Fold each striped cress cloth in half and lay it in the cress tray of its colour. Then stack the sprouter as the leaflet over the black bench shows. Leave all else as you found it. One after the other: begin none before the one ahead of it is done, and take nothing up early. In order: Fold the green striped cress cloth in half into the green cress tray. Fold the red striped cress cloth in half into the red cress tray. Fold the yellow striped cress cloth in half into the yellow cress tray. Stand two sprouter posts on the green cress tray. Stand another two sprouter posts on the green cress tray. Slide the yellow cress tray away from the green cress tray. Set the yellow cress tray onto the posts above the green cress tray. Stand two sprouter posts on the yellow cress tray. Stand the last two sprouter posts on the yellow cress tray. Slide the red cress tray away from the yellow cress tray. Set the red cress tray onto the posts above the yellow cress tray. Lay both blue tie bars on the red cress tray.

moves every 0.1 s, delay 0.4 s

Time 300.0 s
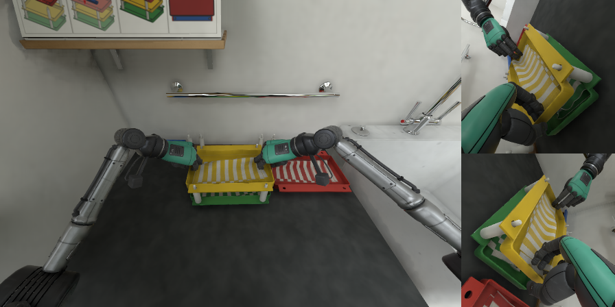C543 R538608347501591542400499503027t515526624i524569625m507567625r490540565l479539559e608578262 L467606345498591542400499498006t515466624i523445624m506443625r490458556l478459551e416597258 E500533

Li501495501m500499500r500500502l501501504
Lr500500501
Li500499501
Li500500501
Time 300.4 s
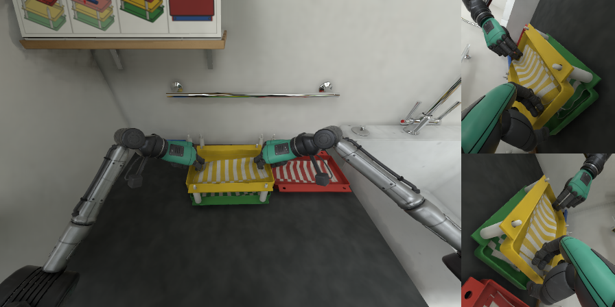C543 R538608347501591542400499503027t515526624i523568625m507568625r490540566l479539559e608578262 L467606345498591542400499498027t515473624i523430625m506433625r490459563l478460556e416597258 E500533

Li501501501
Li501501501
L499501501500500500500i501502501
R500499500 L499500500
R500498500 L497500500i500503500
R500497500 L495500500
R500497500 L493500500i500503499
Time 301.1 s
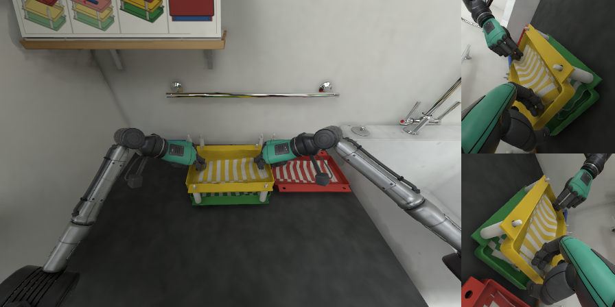C543 R538608347501591542400499503027t515526624i524567625m507568625r490540566l479539559e608578262 L467606345499591542400500498028t515474624i524429626m506432625r490460566l479461559e416597258 E500533

R500497500 L493499500i500502499
R501496500 L495497500i500502499
R501494500 L498493500
R501491499 L500490500i500499500
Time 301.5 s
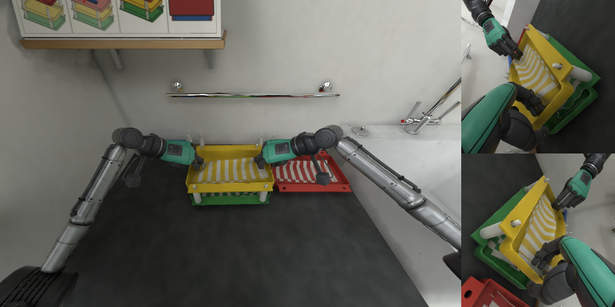C543 R538608347501591542400499503027t515526624i524567625m507568625r490540566l479539559e608578261 L466606345499591542400500498027t515474624i524431626m506432625r490460566l479461559e416597258 E500533

R500489499 L501488500
R500488500t500499500i500502500m500502500 L500487500t500502500i500497500m500498500
R501487500501500500500 L500486501501500500500
R504487503502500500500 L498486504503501500500
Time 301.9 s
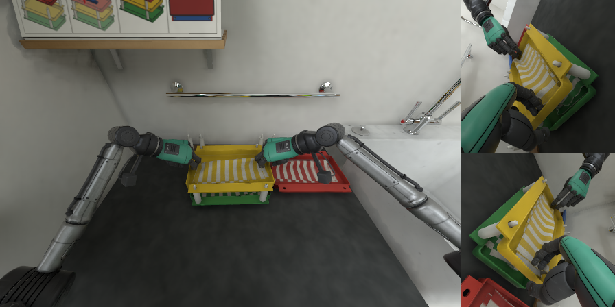C543 R538606347501591542400499503027t515526624i524567625m507568625r490540566l479539559e608578262 L464604345499591542400500498026t515474624i524434625m506432625r490460566l479461559e415596258 E500533

R510488508504500500500t500499500 L495487509505501500500
R517489516506500500500 L491488517506501500500
R522489522507499500500 L488488525506501500500e503494513
R525489527506499500500 L486489530506501500500
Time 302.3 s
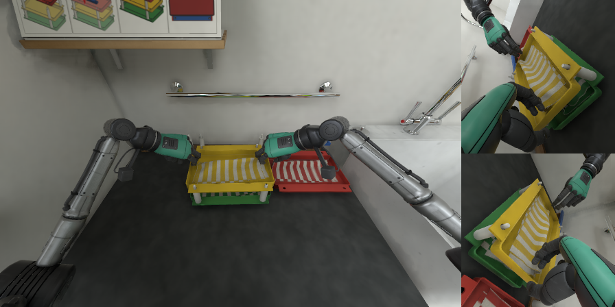C543 R538601347501590543400499503029t515525624i524569625m507569625r490540566l479539559e608576262 L465599346499590543400499498029t515475624i524431625m506431625r490460566l479461559e415595260 E500533

R525491530506499499500 L486490533506501500500
R521493530507500499500 L488493534506501500500
R515496529507500499500 L490496532507501500500
R508501528507500500500 L493502530507500500500
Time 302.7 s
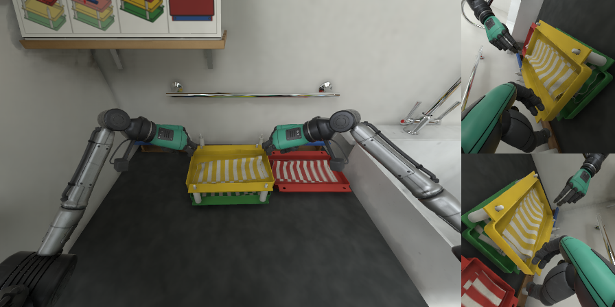C543 R545596354500587550400499502030t515524624i524569625m507570625r490540566l479539559e609574263 L461594354500587550400500500030t515476624i524431625m506431625r490460566l479461559e415592263 E500533

R503507529507500500500 L496508530508500500500
R500513529508500500500 L499513529508500500500
R500516528508500500500 L501517527508500500500
R500517524507500500500 L501517523507499500500
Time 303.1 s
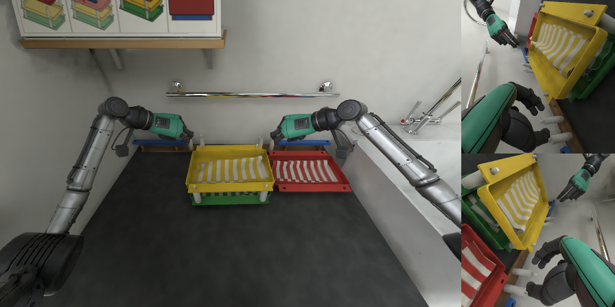C543 R553593366501582557400500501030t515524624i524569625m507570625r490540566l479539559e608573266 L456591367501582557400500501030t515476624i524431625m506431625r490460566l479461559e416588270 E500533

R500516521 L501517520
R499515517 L501516516
R499514514 L500515513
R500513510 L500513510
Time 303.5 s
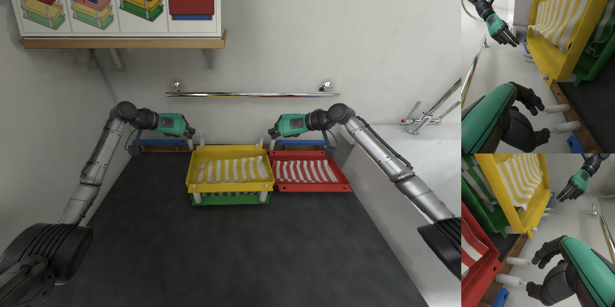C543 R554599378500576565400500501030t515524624i524569625m507570625r490540566l479539559e602575271 L456597379501576565400500501030t515476624i524431625m506431625r490460566l479461559e420587274 E500533

R500511507 L500511507
R500508504 L500507504
L500503502
hold
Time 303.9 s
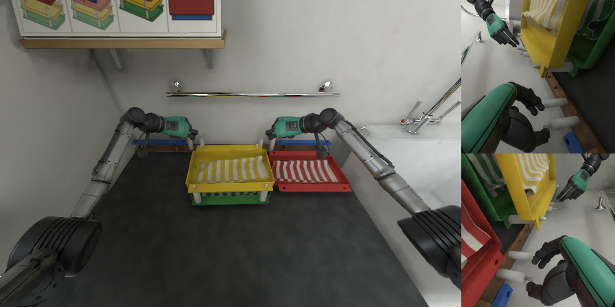C543 R554605385500574567400500501030t515524624i524569625m507570625r490540566l479539559e596576275 L456603386501575567400500501030t515476624i524431625m506431625r490460566l479461559e423586277 E500533

hold
hold
R500502501 L500502501
R500505503 L500504503
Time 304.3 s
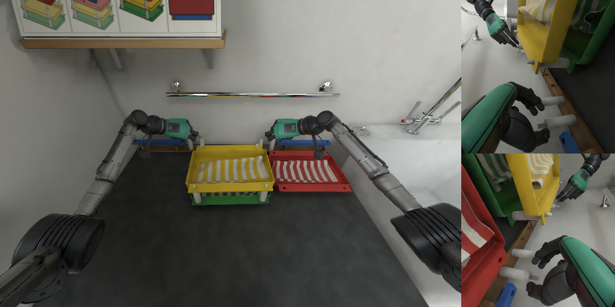C543 R554608387500574567400500501030t515524624i524569625m507570625r490540566l479539559e594577276 L456606388501574567400500501030t515476624i524431625m506431625r490460566l479461559e424585278 E500533

R499507504 L500506504
R499507504 L499507505
R500507505 L499508506500500501500
R500507506 L499507506
R500507506 L500506506
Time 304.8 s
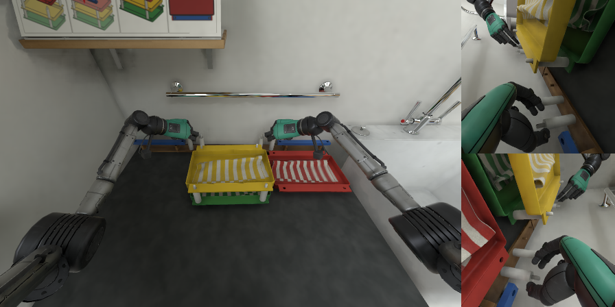C543 R554609387500574567400500501030t515524624i524569625m507570625r490540566l479539559e594577276 L456607389501574567400500501030t515476624i524431625m506431625r490460566l479461559e425585278 E500533

R500506506 L500506505
R500504505 L501505504
R499502504 L501503503
R499501502 L500501502
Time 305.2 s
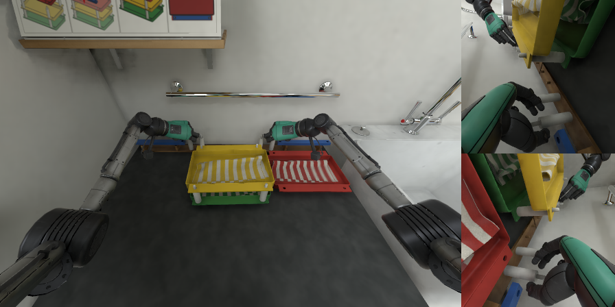C543 R554612390500574567400500501030t515524624i524569625m507570625r490540566l479539559e591577278 L456610391500574567400500501030t515476624i524431625m506431625r490460566l479461559e426584280 E500533

hold
R501500500
hold
hold
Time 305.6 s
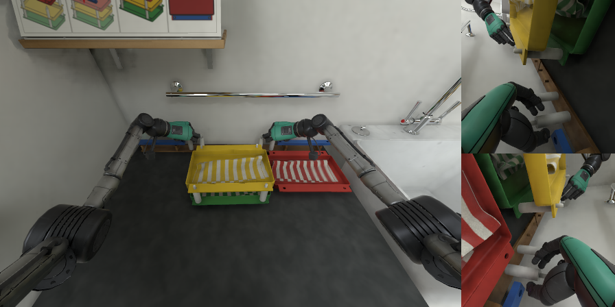C543 R554614392500574567400500501030t515524624i524569625m507570625r490540566l479539559e589577280 L456612393500574567400500501030t515476624i524431625m506431625r490460566l479461559e428583281 E500533

hold
L500500500
Rt500503500i500497500m500497500 L500500501t500497500i500502500m500502500
Rt500505500i500495500m500495500 Lt500495500i500504500m500504500
Rm500495500 Lm500504500
Rt500504500i500495500m500494500 Lt500496500i500504500m500504500
Rt500504500i500495500m500494500 Lt500496500i500504500m500505500
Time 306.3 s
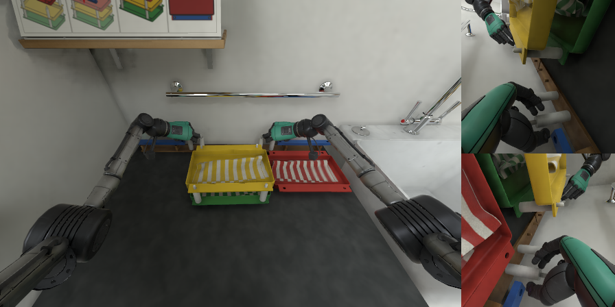C543 R554614392500574567400500501030t515524624i524569625m507570625r490540566l479539559e588577280 L456612393500574567400500501030t515476624i524431625m506431625r490460566l479461559e428582281 E500533

Ri500495500m500494500 Li500504500
Rt500499500i500495500m500500499 Lt500499500i500504500m500505500
Rt500503500i500499500m499498499 Li499500500m500501500
Rt501508498i500498499m499496498r500500499l500501499 Lt500495499i499501500m500501499
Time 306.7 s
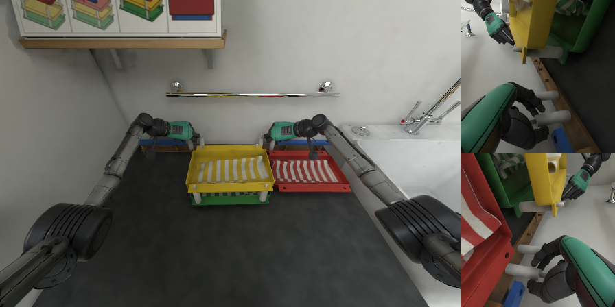C543 R554614392501574567400500501020t515529624i524564625m507564626r490540566l479539559e589577280 L456612393500574567400500501021t515471624i524435625m506435625r490460566l479461559e428582282 E500533

Rt501512497m500494498r500500497l501500497 Lt501489497i499502499m500503498r500500497l500500498
Rt501509498i499497499m500495499l501500497 Lt501489497i500504499m500504498l501500497
Ri499496499r500500497l501500497 Lt501490497i500505498m500505498r500500497
Rt500508498m500494498r500500497l500500498 Lm500506498r500500497l501499497
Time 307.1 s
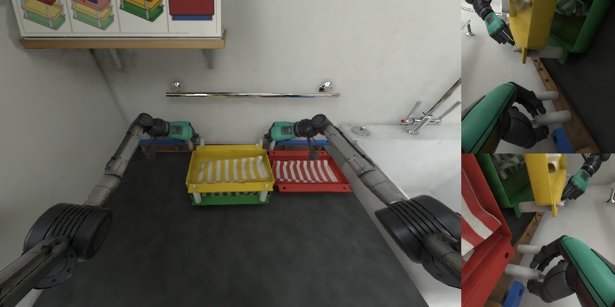C543 R554614392500574567400500501017t515528625i524560626m507562625r490540566l479539559e589577280 L456612393500574567400500501017t515471625i524438625m506438626r490460566l479461559e428582282 E500533

Rr500500497l500500498
Rt500509498r500500497l500501498 Lr500500497l500500498
Rr500500497l501501498 Li499504499r500499497l500500498
Rt500510497r500501498l500501498 Le506502500
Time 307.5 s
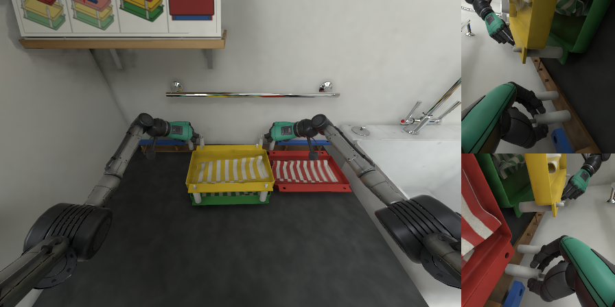C543 R554614392501574567400500501015t515530625i524561626m506561626r490540563l479539556e589577280 L456612393500574567400500501015t515468624i524438625m506438625r490460563l479461557e428582282 E500533

Rr500501498 L501499500r500499497l500499498e513504500
Rt501510497m499494498l500501499 Le519505501
Ri499496499r499501498l500501499 Le520505501
Lr500499499l500499499e521504502
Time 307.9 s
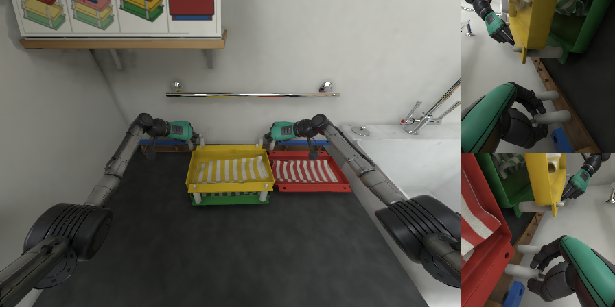C543 R554614392501574567400500501015t515530625i524560625m507561626r490540559l479540553e589577280 L456612393500574567400500501015t515468624i524438625m507438625r490459559l479460554e428582282 E500533

Rt501511497r500501499l500501499 Le521502502
Ri499495498r500502499 L501500499
L501500500500500500500
hold
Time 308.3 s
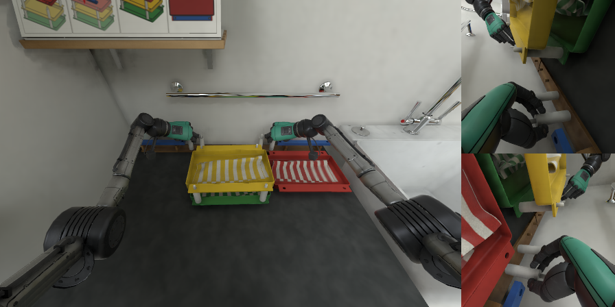C543 R554614392500574567400500501015t515530624i524560626m506561626r490541557l478541552e588577280 L456612394501574567400500501015t515468624i524438625m507438625r490459557l478460552e434584282 E500533

Rt500511497
hold
hold
R500498500 L500498499
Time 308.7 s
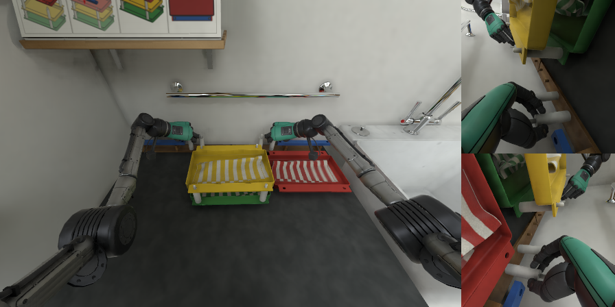C543 R554614392501574567400500501015t515530624i523560625m506561626r490543556l478542551e588577280 L456612394501574567400500501015t515468624i524438625m507438625r490458556l478459551e440585283 E500533

R500496500 L500496499
R500494500 L500494500e495499500
R501493500 L500492500e493498501
R500491499 L499491500e493498501
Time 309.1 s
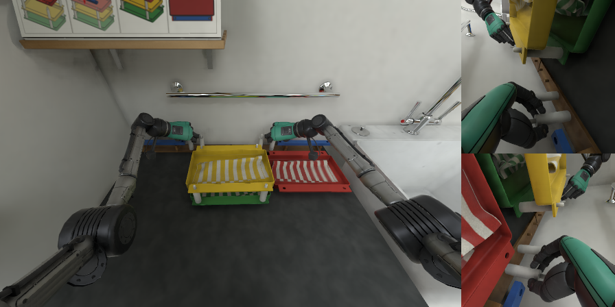C543 R554614392501574567400500501015t515531624i523560625m506561626r490543556l478542551e588577280 L456612394501574567400500501015t515468624i524438625m507438625r490458556l478459551e440585283 E500533

R500490499 L500490499e494498500
R500489497 L500489497e493500499
R500488493 L499488494e491502496
R500488488 L499488489e488506492
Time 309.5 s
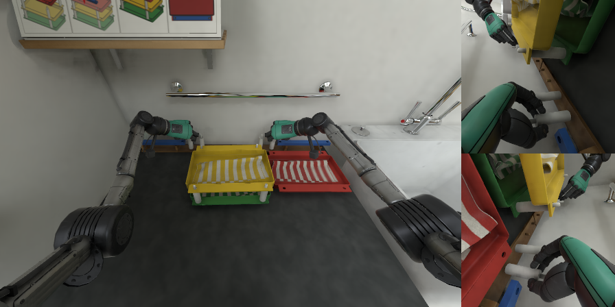C543 R554612392501574567400500501015t515531624i523560625m506561626r490543556l478542551e589576280 L456610393500574567400500501015t515468624i524438625m507438625r490458556l478459551e438584283 E500533

R501486484 L499486485e485508489
R500486480 L500486481
R500485478 L500485479
R500484477500498500500 L500484477500502500500
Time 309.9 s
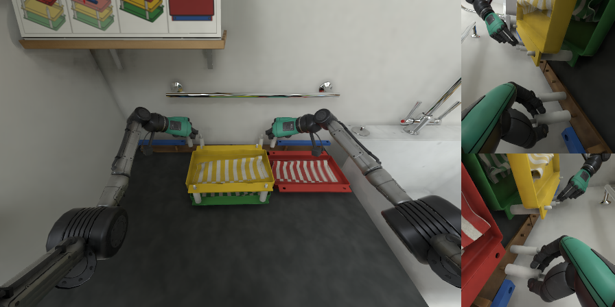C543 R554608390501574567400500501015t515531624i523560625m506561626r490543556l478542551e591576279 L456605392500574567400500501015t515468624i524438625m507438625r490458556l478459551e435584282 E500533

R501483476500497500500e519496486 L500483476500504500500
R501481473500496500500 L500481474500505499500
R500480470500495500500 L500479471500505499500
R500479467500494500500 L501478468500505500500
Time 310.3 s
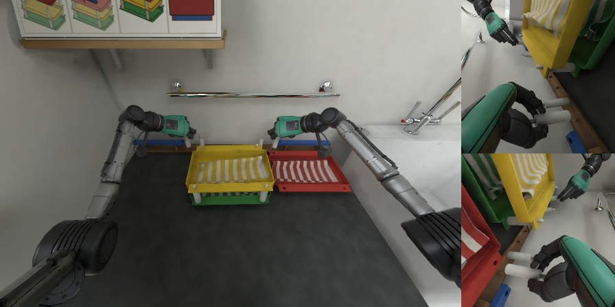C543 R554602382501574567400500501015t515531624i523560625m506561626r490543556l478542551e597577274 L456600384500574567400500501015t515468624i524438625m507438625r490458556l478459551e430588277 E500533

R499479466499495500500 L501478466499505500500
R499479465499495500500 L501479466499505500500
R498482465499495500500 L502481466499505499500
R497485466500495500500 L503485466500505499500
